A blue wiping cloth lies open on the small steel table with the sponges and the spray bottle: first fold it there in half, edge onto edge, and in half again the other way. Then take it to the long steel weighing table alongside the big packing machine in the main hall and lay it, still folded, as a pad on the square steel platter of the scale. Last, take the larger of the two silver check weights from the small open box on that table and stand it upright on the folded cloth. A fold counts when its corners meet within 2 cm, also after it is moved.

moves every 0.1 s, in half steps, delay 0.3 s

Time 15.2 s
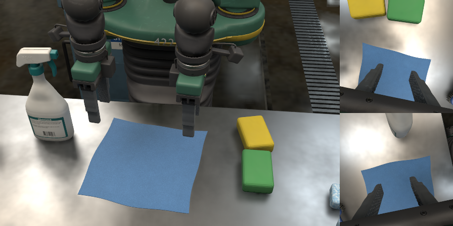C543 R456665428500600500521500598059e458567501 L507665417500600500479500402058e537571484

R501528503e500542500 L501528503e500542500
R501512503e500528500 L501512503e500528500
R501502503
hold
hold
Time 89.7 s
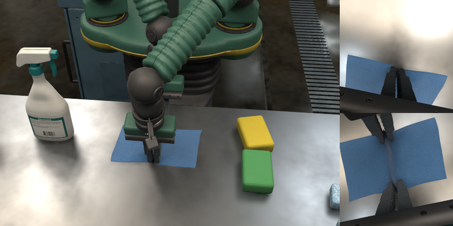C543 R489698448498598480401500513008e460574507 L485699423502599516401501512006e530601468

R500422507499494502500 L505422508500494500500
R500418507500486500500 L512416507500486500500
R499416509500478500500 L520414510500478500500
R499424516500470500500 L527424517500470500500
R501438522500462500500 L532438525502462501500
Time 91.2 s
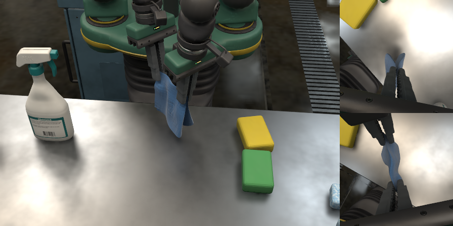C543 R489665462514598487426501433008e450564536 L506665444490599513427501432006e545569503

R509504553510450495500 L531504590510452495500
R511506557510454495500 L527506595511456493500
R513508558510458495500 L524506593513460494500
R511508557510462495500 L520506588513464494500
R510506544509472496500 L516504569510474495500
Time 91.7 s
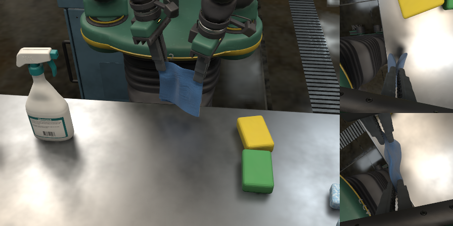C543 R492666474521598502465509407008e450564538 L515666465487598514466508406006e542564526

R505504529507482497500 L511502547507484497500
R502500515504490498500 L505500522506492499500
hold
hold
L501498503
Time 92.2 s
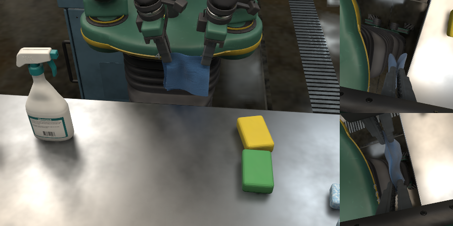C543 R494668485522596515491517402008e450564537 L520668483486597517491516402006e539564538

hold
hold
hold
hold
hold
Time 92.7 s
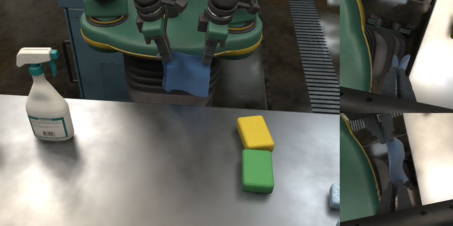C543 R494668486523596515492518402008e450564537 L520668483486597519492518402006e540564538

hold
hold
hold
hold
hold
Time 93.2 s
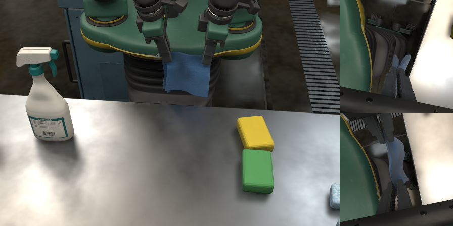C543 R494668486523596515492518402008e450564537 L520668483486597519491518402006e540564538

hold
hold
hold
hold
hold
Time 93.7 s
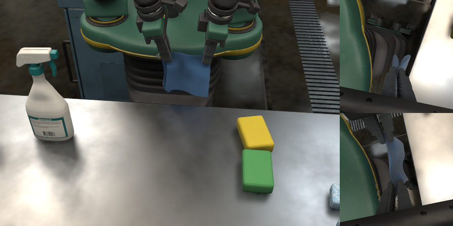C543 R494668485523596515492518402008e450564537 L520668483486597519491518402006e540564538

hold
hold
R498516503 L496514502
R493534503503500499500 L493534503503500499500
R491550499506500499500 L491550499506500499500
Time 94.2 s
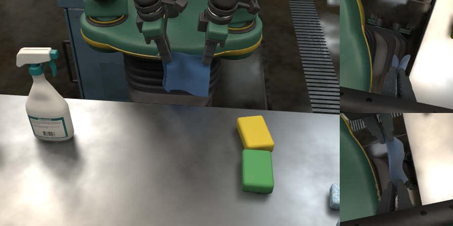C543 R494668485523596515492518402008e450564537 L520668483486597519491518402006e540564538

R489556491507500500500 L491556492506500499500
R493554477507500500500 L493552477507500500500
R498544461507500500500 L498544461507500500500
R504530448507500500500e495526419 L504530448506498499500
R511518441506500499500 L511518441506500499500
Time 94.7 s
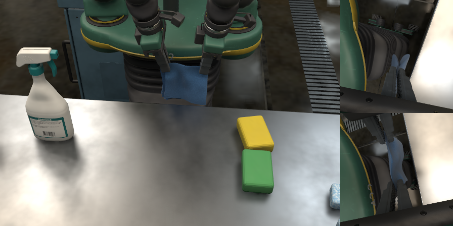C543 R493679484523595520492522403008e451566524 L518680482487596523491522403006e543564522

R513510438506500499500 L515510439506500499500
R513508438506500499500 L516508437506500499500
R512510432506500499500 L512510432506500499500
R510512428507500500500 L510512428506500499500
R508512424507502500500 L508512424507500500500
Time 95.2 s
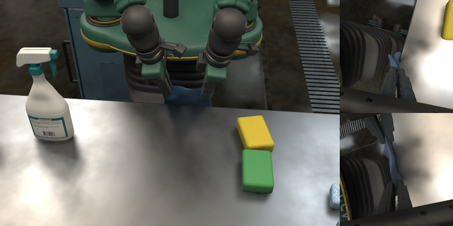C543 R495686469524594526492529405008e450574504 L520686467488595530492529405006e548571500

R506512426506502499500 L508512424507500500500
R504514429504500498500 L504514429
R501516432 L501516434501500498500
R498516435500500500500 L498516435
R497516437 L497518437
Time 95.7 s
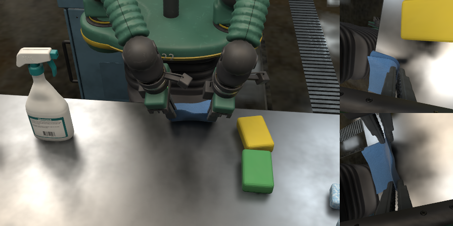C543 R497690449524591533492535407008e452589487 L523690447488592536492536407006e550583482

R497516441 L497516441
R497514448497500501503 L497514448497498501504
R498508466493500500500 L496506465493500500500
R497500482486500500516 L498500480486500500519
R496494491480500502500 L498494489480500502500
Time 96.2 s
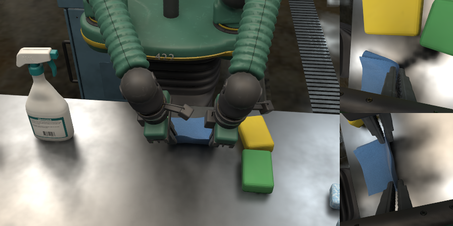C543 R497695432524591534492536407008e455603476 L522695430488592537492536407006e549595470

R495492492476500501513 L497492493475500503515
R498496489470500502500 L496494488472500503500
R497498482469500504506 L497498482469500504505
R496500476470500502500 L496502476470500502500
R497502472473500502500 L495502473473500502500
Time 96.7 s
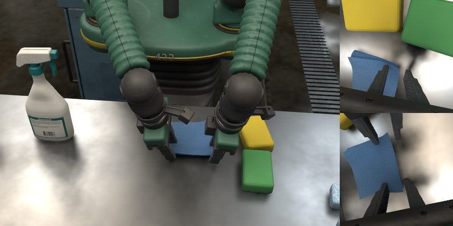C543 R496696427523595519492521403038e454596481 L522696424487597522491521403039e550589475

R494506468483502501500 L494504468483500501500
R494506465 L496504465
R495496464 L496496465
R495478471500500500503 L495480471500500500503
R498452492 L496452491
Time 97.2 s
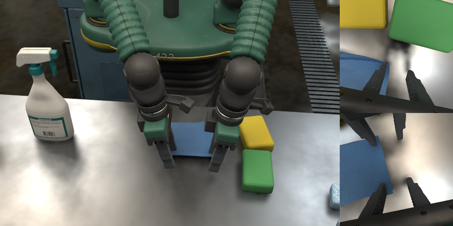C543 R496697419521598498491500400044e455593483 L521697417485599501491500400044e550587478

R501428517497500501510 L501428517499500502510
R504426550 L504426550
R507434575500500500511 L506434577500500500511
R507442587 L507442587
R507446587502500501507 L508446585501500498507
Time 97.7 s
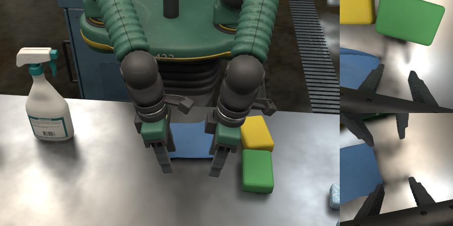C543 R495687416521598498491499400057e454588488 L521687414484599501491500400057e550582483

R507452575 L505452574
R505462560 L505462560
R502478534 L502478534
L499492513502500501500
hold
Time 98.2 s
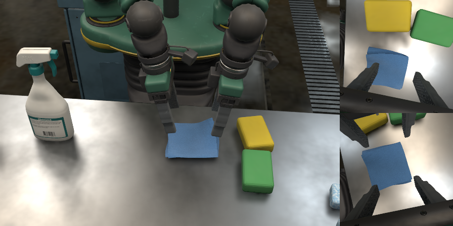C543 R498673437520598497491499400076e453574505 L523673434485599500491499400075e549569503

hold
hold
hold
R500496504
R500496504 L499496502
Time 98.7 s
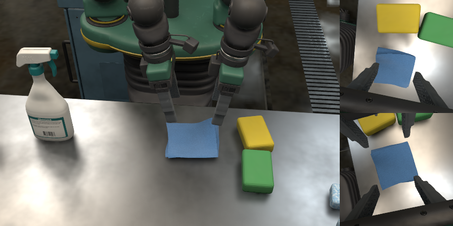C543 R498672439520598498491500400076e453574506 L523672437484599501491500400075e549569505

hold
L498496503
L498496503
hold
R497496505 L498500506498512499494
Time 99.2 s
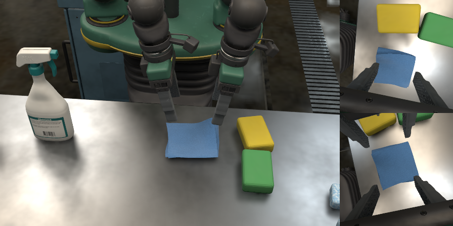C543 R498672440520598498491500400076e453574506 L523672437484599501491500400075e549569505

R494496510 L500510512496532500500
R490498515 L498518518494554498485
R487498520 L499522523492568497500
R484498521 L498524525489574498492
R484496521 L497526527489576498500
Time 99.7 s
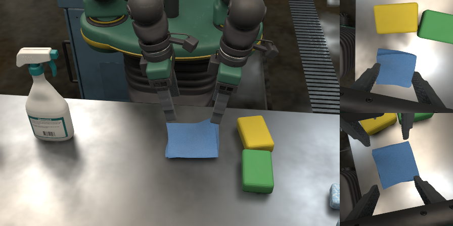C543 R497671441520598498491500400076e452573507 L523674438485599502476498403062e549569504

R484496521 L497526527489578498490
R484496521 L498526525490578496500
R487498520 L498526525490578496492
R487498520 L498526525489578498500
R487498520 L499526523491572499494
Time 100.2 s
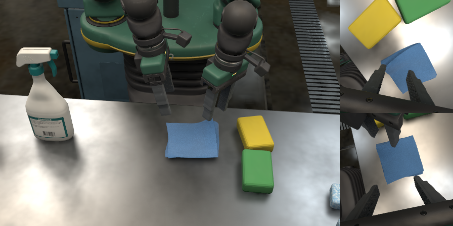C543 R493671446520598498491500400076e451570512 L523681444488599502419492441042e550569505

R488496519 L499528521492562497500
R491498514 L498536515494544498500
R496498507 L497542508497522501500
L498540503
L500532500
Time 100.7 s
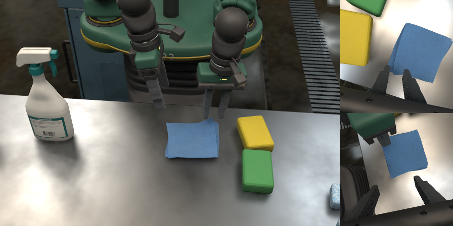C543 R490671450520598498491500400076e450569516 L523689450492600501400492502028e552570503

L499522502
L501514503
L501508503500498500495
L503502502499500502500
R499498502 L506500502500500504493
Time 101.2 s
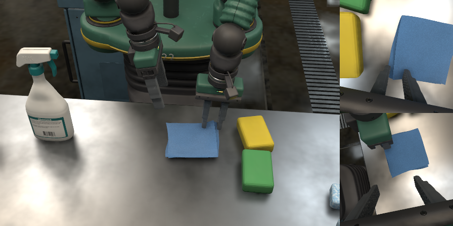C543 R490671451520598498491500400076e450569516 L523699450491600501401491507028e553573496

L506500502500500504500
L506502502500500504496
L506502502500500504500e524508496
L504498500e525508497
L504492500502500501500
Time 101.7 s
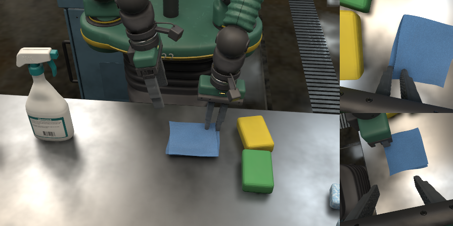C543 R490671451520598498491500400076e450569516 L523699450489599501401489507015e556573497

L502478501
L501462503e511490521
L501442503500498500520e518486535
L506420502e521484549
L511410502500500500533e521484553
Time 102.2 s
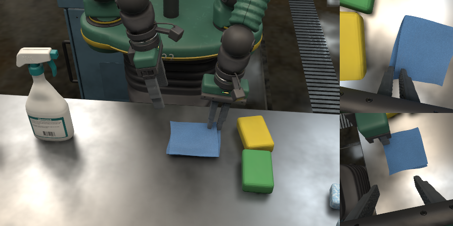C543 R490672450520598498491500400076e450569516 L524696450487599501401487507013e560573499

L512414500e519486548
L508436503e514492530
L503468502
hold
hold
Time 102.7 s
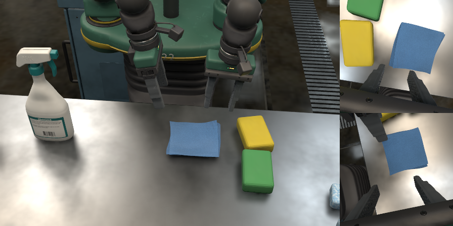C543 R490671451520598498491500400076e450569516 L527677450487599500401487507050e563569512

hold
L498496503
hold
B494505500
B484514500
B473524500
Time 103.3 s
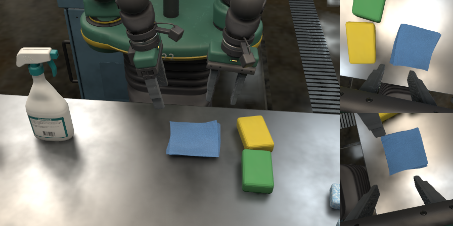C543 R490671451520598498491500400076e450569516 L527675450487599501401487507050e564569512

B465532501
B459537501
B457539501
B459537501
B464532501
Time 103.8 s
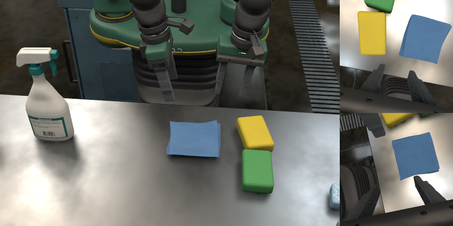C543 R502671462521598498491500400076e465569530 L539675462487599501401487507050e579569526

B471524500
B481516500
hold
hold
hold
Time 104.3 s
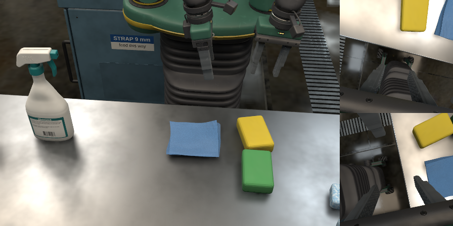C543 R524671480519598498491500400076e483569546 L561675480486599501401486507050e597569542

hold
hold
hold
hold
hold
